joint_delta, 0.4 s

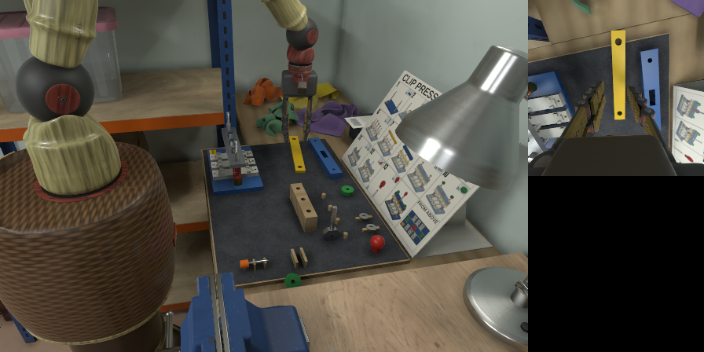R joints -26 21 31 88 0 41 -58, 554 255 45, -1 -1 -100, 99 -10 -1, 42. Torso joints 249. Camera 309 -720 551, 13 83 -55, 99 -15 0

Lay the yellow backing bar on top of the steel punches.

R502524511489498469504500
